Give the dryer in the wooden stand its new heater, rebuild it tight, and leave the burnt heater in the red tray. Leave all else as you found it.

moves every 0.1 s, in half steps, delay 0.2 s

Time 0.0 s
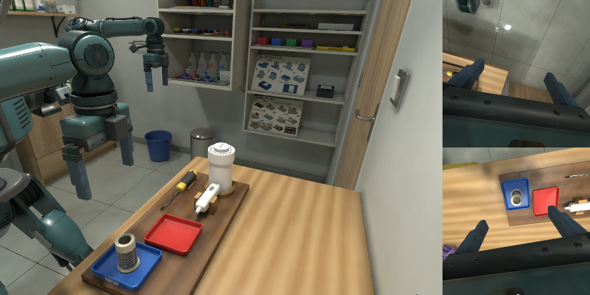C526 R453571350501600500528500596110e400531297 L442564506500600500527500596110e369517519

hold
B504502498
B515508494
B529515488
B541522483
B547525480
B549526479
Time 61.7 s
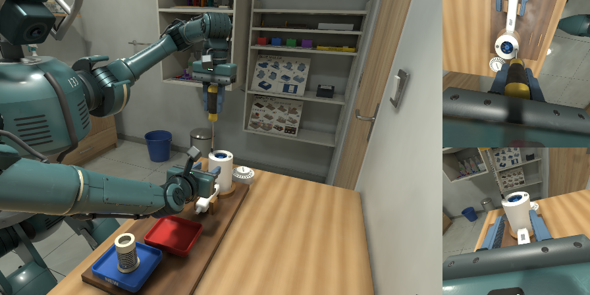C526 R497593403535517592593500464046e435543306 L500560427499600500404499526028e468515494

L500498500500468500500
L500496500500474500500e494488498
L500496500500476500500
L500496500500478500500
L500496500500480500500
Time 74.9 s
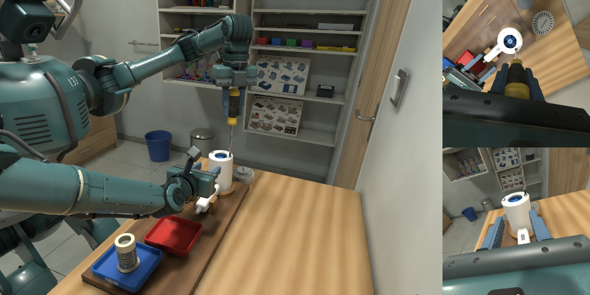C526 R497593403535517592593500464046e435543306 L513561421501600500586499551028e478524486

L500506500499378502500
L500506500500378500500e493488502
L500506500499378502500
L500506500499378502500
L500506500501378503500e494484500
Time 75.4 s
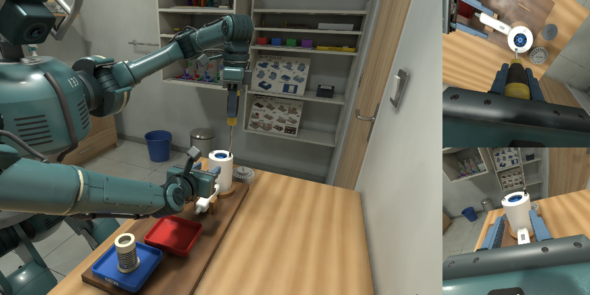C526 R497593403535517592593500464046e435543306 L513561421500600501493499600028e476520485

L500506500501378503500
L500506500501376503500
L500506500500380500500e490484498
L498506499500386500500
L498506499499402502500
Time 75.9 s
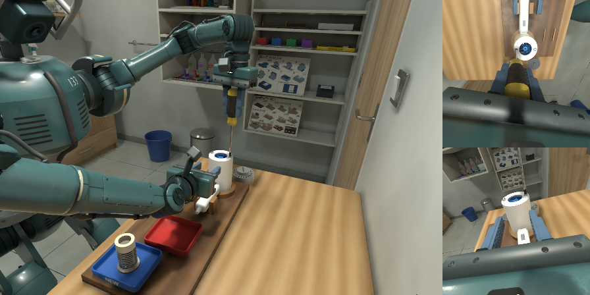C526 R497593403535517592593500464046e435543306 L513561422499600501407499537028e474516485

L500498500499444502500
L500490500499492502500
L500490500500544500500
L500494500500582500500e504504500
L500498500500606500500
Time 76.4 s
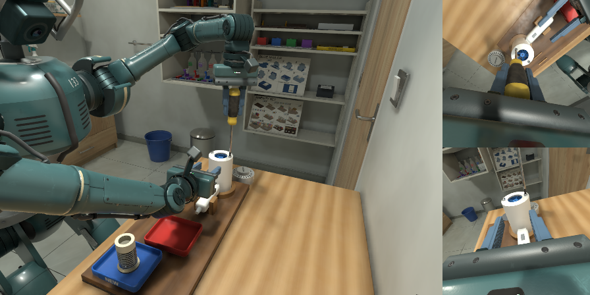C526 R497593403535517592593500464046e435543306 L513560422499600500401499489028e473515485

L503498499498616499500
L501500498498620499500e509516499
L500500500498620499500
L500500500500622500500e506512500
L500500500500622500500
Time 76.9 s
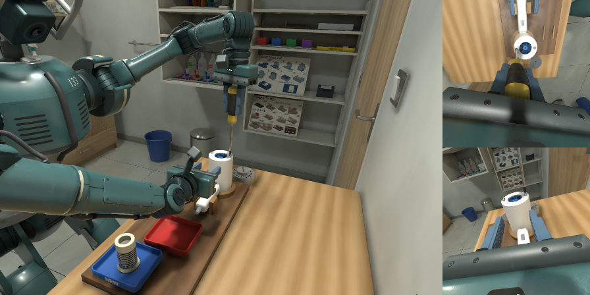C526 R497593403535517592593500464046e435543306 L513560421499600500437499578028e475519485

L501500498500622500500
L500500500498622499500e504512501
L500498500498620499500
L498498499498622499500
L500500500500620500500e504508500
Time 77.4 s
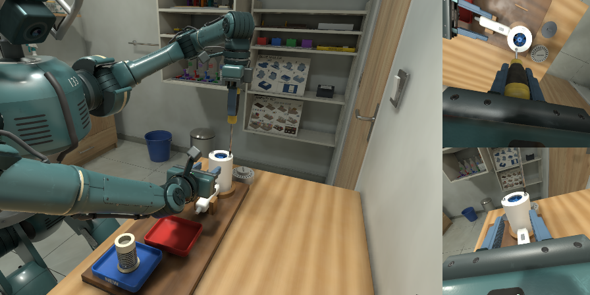C526 R497593403535517592593500464046e435543306 L513560421500600500543500590028e477522485

L500500500500622500500
L499498497498622499500
L498500499498620499500e504512501
L499500502498622499500
L500500500499622497500
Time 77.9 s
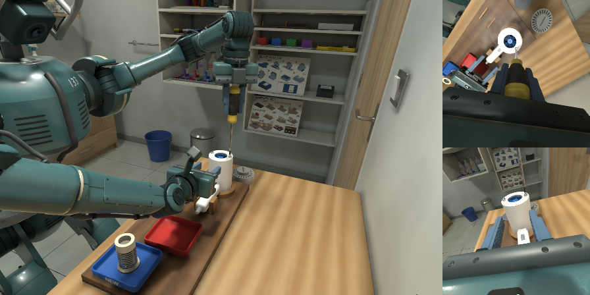C526 R497593403535517592593500464046e435543306 L513560421499600500600501501028e478526485

L500500500501622498500e504510500
L500500500500620500500
L500498500500614500500e503506499
L500500500498598499500
L500498500498560499500
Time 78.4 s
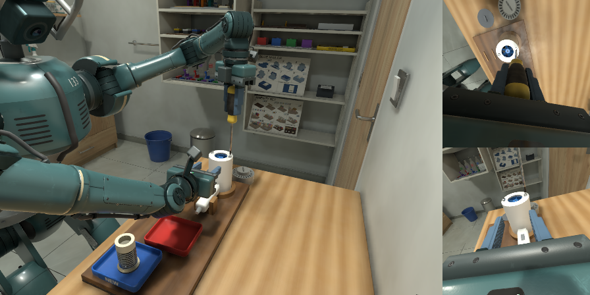C526 R497593403535517592593500464046e435543306 L513560421499600500545500411028e480529485

L499500502500522500500
hold
L500500500
hold
hold
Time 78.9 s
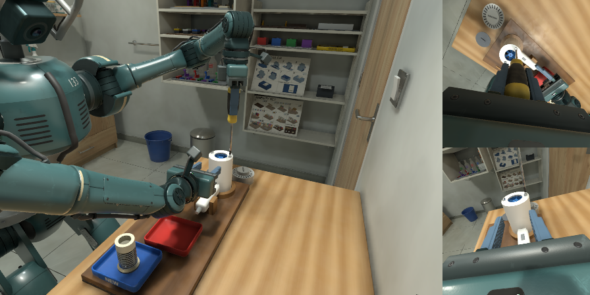C526 R497593403535517592593500464046e435543306 L513560422499600500510500401028e480529485

L500508500500494500500
L498514499500482500500
L500512500500450500500
L500504500500418500500e495488502
L501504498500394500500
L501504498502382501500
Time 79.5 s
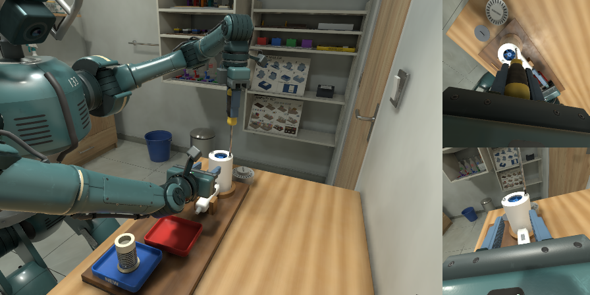C526 R497593403535517592593500464046e435543306 L513561421500600500543500410028e479529485

L503504499501378503500
L502504501499378502500e495488502
L500504500500378500500
L500504500502378501500
L502504501502378501500e496490500
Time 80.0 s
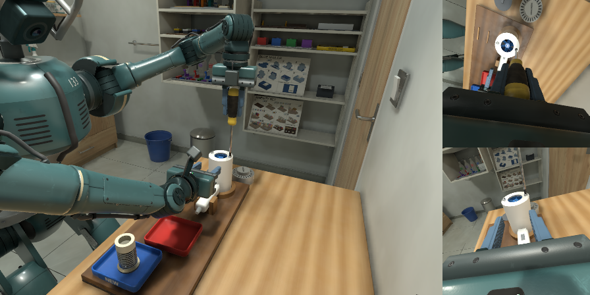C526 R497593403535517592593500464046e435543306 L513561421500600500600500498028e478526486

L502504501499378502500
L500504500500380500500e494486500
L500504500502380501500
L500504500501376503500
L502504501499378502500e494486500
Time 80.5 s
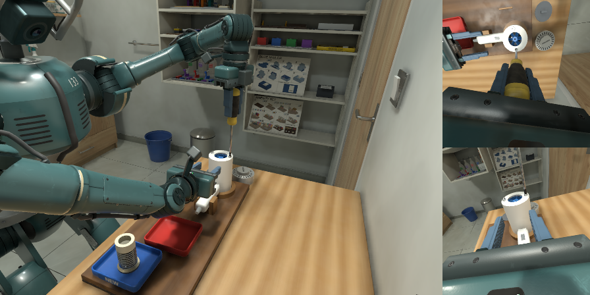C526 R497593403535517592593500464046e435543306 L513561421500600501546499589028e477523485

L499504502499378502500
L499506502502378501500
L500506500502380501500e494486500
L500506500501378503500
L500506500501376503500e492484499
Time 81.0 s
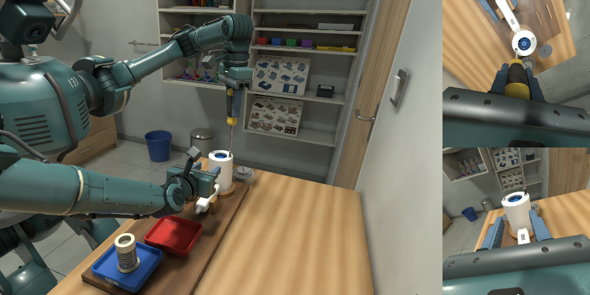C526 R497593403535517592593500464046e435543306 L513561422500600501441499581028e475519485

L500506500501380503500
L497506501502386501500
L497504501500402500500e491486501
L499498502499446502500
L500490500499494502500
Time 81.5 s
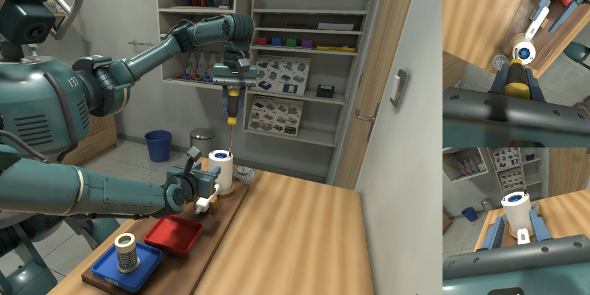C526 R497593403535517592593500464046e435543306 L513561422500600500401500485028e473515485

L500488500500544500500
L501494498500582500500
L502500501500604500500e506512500
L502500501498616499500
L500498500498620499500
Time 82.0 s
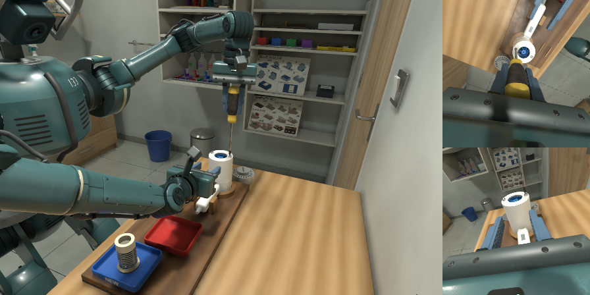C526 R497593403535517592593500464046e435543306 L513560422499600501406499534028e474517485

L500498500500620500500e506512500
L501500498500620500500
L499500497498622499500
L500500500498622499500e506512502
L500498500498622499500
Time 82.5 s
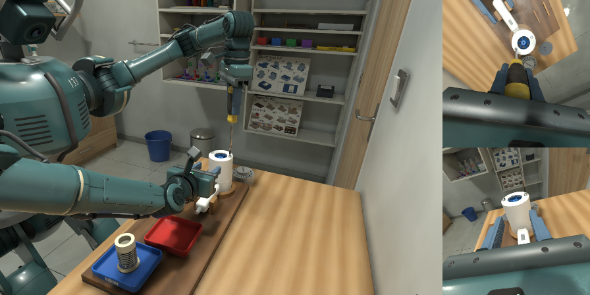C526 R497593403535517592593500464046e435543306 L513560421500600501488499599028e476521485

L501498498500622500500
L500500500500622500500e504510500
L500500500498622499500
L498500499498620499500
L498500499501622498500e504510500
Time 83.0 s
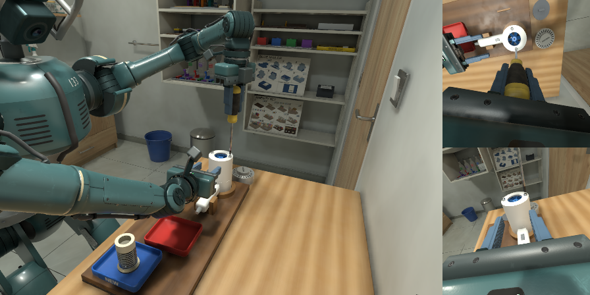C526 R497593403535517592593500464046e435543306 L513559421500600500584500554028e478524485

L500500500501622498500
L500498500498622499500
L500500500498622499500e502506501
L500500500500622500500
L498498499500618500500
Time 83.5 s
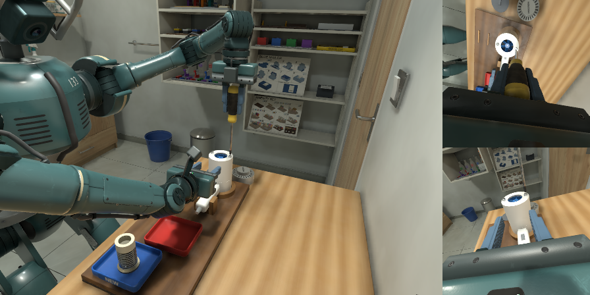C526 R497593403535517592593500464046e435543306 L513560421500600499585500447028e479527485

L500500500500614500500
L499500502498600499500e502506501
L499500502498560499500
hold
L500500500500504500500
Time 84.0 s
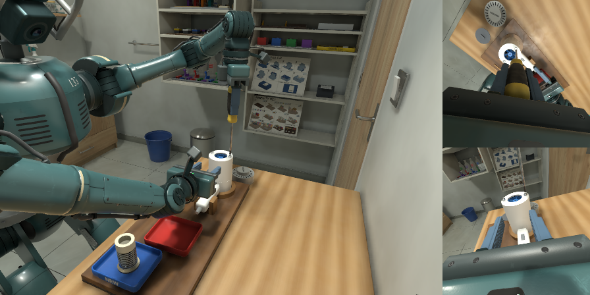C526 R497593403535517592593500464046e435543306 L513560422499600499512499401028e480529485

hold
hold
L500508500500492500500
L500514500500482500500
L500512500502450501500
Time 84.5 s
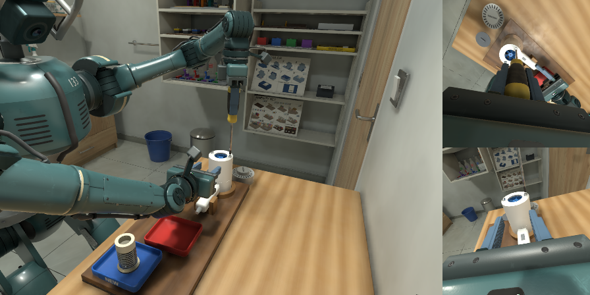C526 R497593403535517592593500464046e435543306 L513560422499600499512499401028e480530485

L500504500502416501500
L501504498502394501500e496490500
L500504500500384500500
L500504500500380500500
L502504501501378503500e496488500
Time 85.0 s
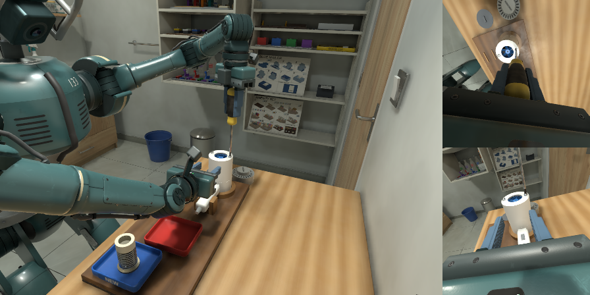C526 R497593403535517592593500464046e435543306 L513561421500600500577500436028e479528485

L503504499501378503500
L500504500502378501500
L500504500502378501500e496488500
L502504501500378500500
L502504501501378503500
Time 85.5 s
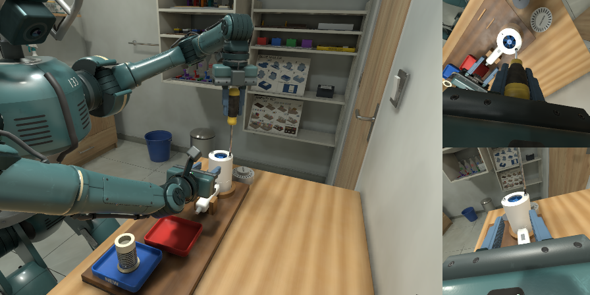C526 R497593403535517592593500464046e435543306 L513561421500600500591500540028e478525485

L502504501501380503500e494486500
L499504502502378501500
L499504502502376501500
L499504502502376501500e493488502
L499504502501380503500
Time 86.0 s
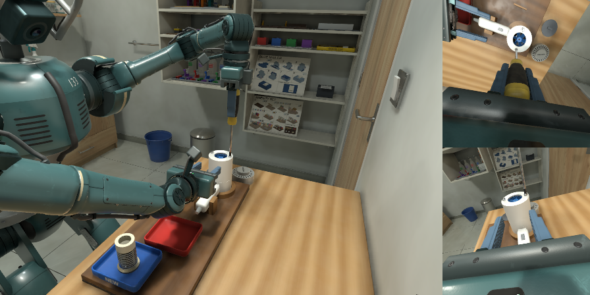C526 R497593403535517592593500464046e435543306 L513561422500600501503499600028e477522485

L499504502501380503500
L499504502501378503500e492484499
L497504501502376501500
L498504499502378501500
L500504500501386503500e494486498
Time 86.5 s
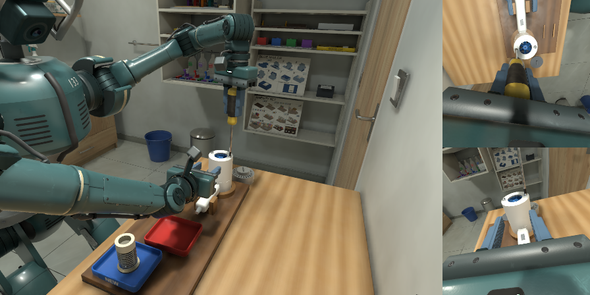C526 R497593403535517592593500464046e435543306 L513561422500600500411500547028e475518485

L500504500501402503500
L500496500500446500500
L498490499500494500500
L500488500500544500500
L500494500500582500500e503504499
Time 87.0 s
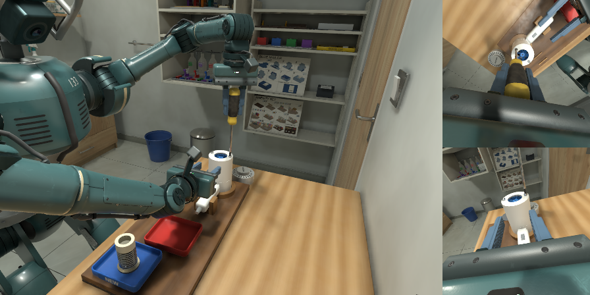C526 R497593403535517592593500464046e435543306 L513560422499600500401499485028e474516485

L502498501500606500500
L500500500498616499500
L500500500498620499500e508514503
L500500500500622500500
L501498498500620500500
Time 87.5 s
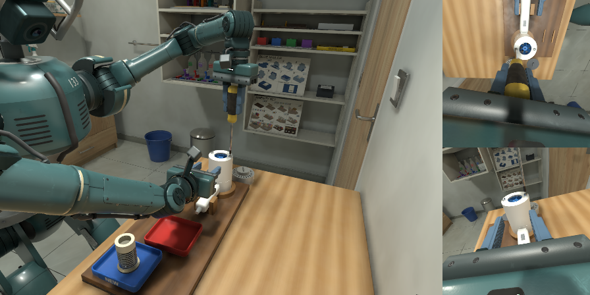C526 R497593403535517592593500464046e435543306 L513559422500600500430499571028e475519485

L500500500500620500500e507514498
L500500500498622499500
L500498500498622499500e504510500
L500500500500620500500
L501500498500622500500
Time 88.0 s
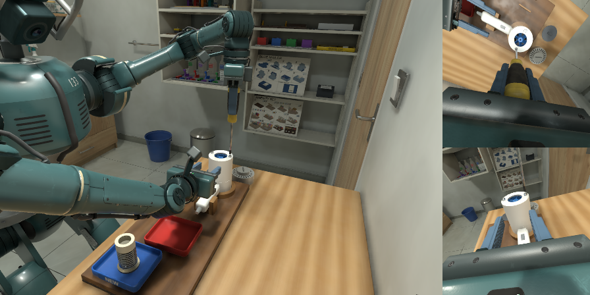C526 R497593403535517592593500464046e435543306 L513559422500600500532500595028e477523485

L501500498500622500500e504510500
L500500500498622499500
L498498499498622499500
L498500499500620500500e503506499
L500500500501620498500
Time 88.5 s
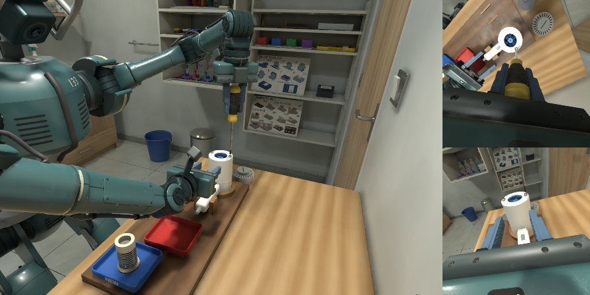C526 R497593403535517592593500464046e435543306 L513559421499600500600501501028e479526485

L500498500499622497500
L499500502498620499500e504512501
L500500500500620500500
L498500499500614500500
L498498499500598500500e500500500
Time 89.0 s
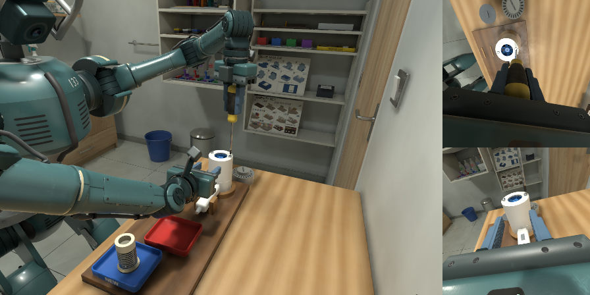C526 R497593403535517592593500464046e435543306 L513559422499600500555500416028e480529485

L499500502500560500500
hold
L500500500
L500500500500500500500
hold
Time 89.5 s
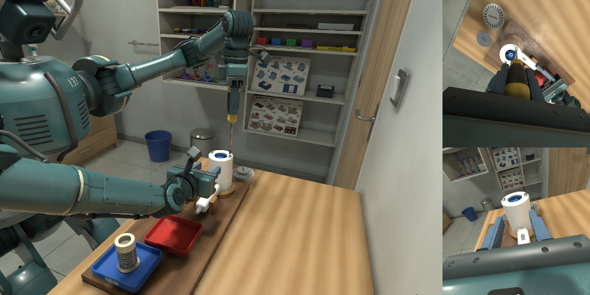C526 R497593403535517592593500464046e435543306 L513559422499600500510500401028e480529485

hold
L501508498500494500500
L501514498500482500500
L500512500500450500500e496496505
L500504500500418500500e494490504
L500504500500396500500
L501504498500382500500
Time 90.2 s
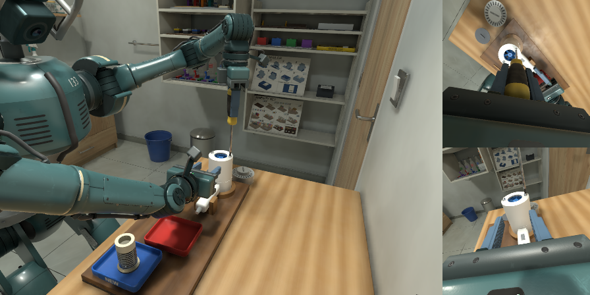C526 R497593403535517592593500464046e435543306 L513561421500600500535500406028e479528485

L503504499500378500500e496488500
L503504499501378503500
L502504501499378502500
L500504500500378500500e495488502
L500504500502376501500
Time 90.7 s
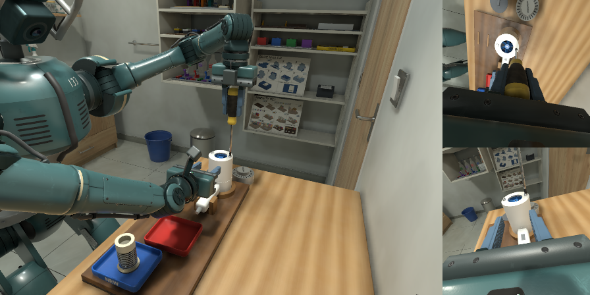C526 R497593403535517592593500464046e435543306 L513561421500600500599500486028e478526485

L502504501502378501500
L502504501501378503500e494486500
L502504501499378502500
L500504500502378501500
L500504500502378501500e494486500
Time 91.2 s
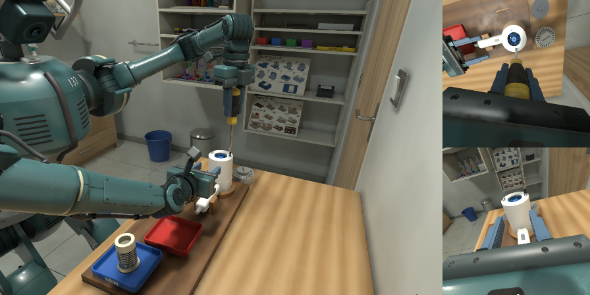C526 R497593403535517592593500464046e435543306 L513561421500600500556500583028e477522485

L499504502500378500500
L499504502500378500500
L499504502501380503500e492486499
L500506500501378503500
L498506499501378503500
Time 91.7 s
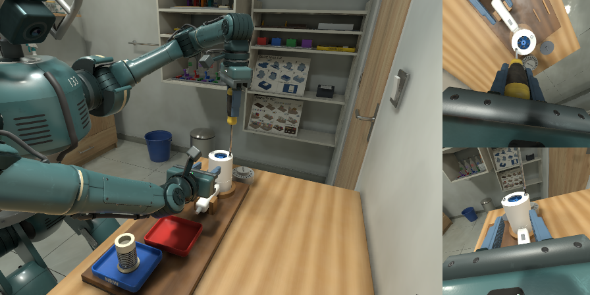C526 R497593403535517592593500464046e435543306 L513561422500600500450500587028e475519485

L498506499502380501500e492482499
L498506499501386503500
L498504499499400502500
L499498502499444502500
L500490500499494502500
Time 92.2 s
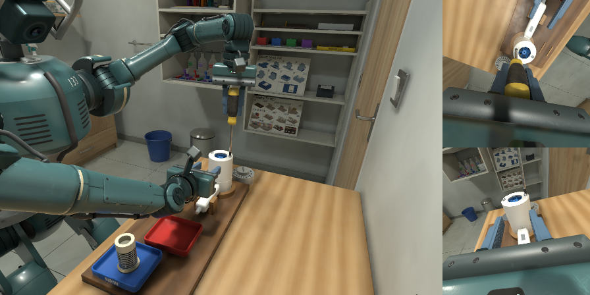C526 R497593403535517592593500464046e435543306 L513561422500600501400500497028e473515485

L500488500500546500500e499498497
L500494500500584500500e503504499
L500498500500606500500
L500500500498614499500
L501500498498620499500e506514502
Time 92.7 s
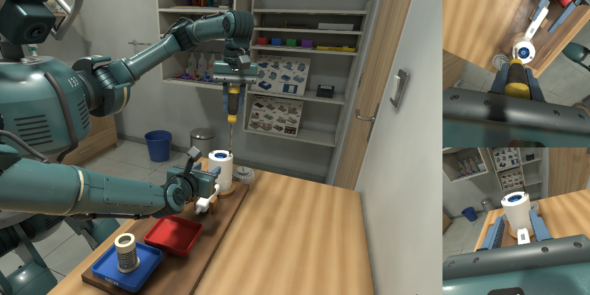C526 R497593403535517592593500464046e435543306 L513559422499600501403499524028e474516485

L500498500498620499500
L501498498500622500500
L502500501500622500500e507512498
L500500500500622500500
L501498498498620499500
